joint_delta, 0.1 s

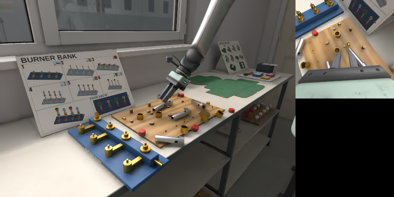R joints 69 47 -5 107 79 39 43, 317 -489 80, 60 -6 -79, -10 -99 0, 24. Torso joints 543. Base. Camera 655 156 358, -35 -86 -36, -93 37 1

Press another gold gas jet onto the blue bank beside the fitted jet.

R460477418520410464625500 B500500500
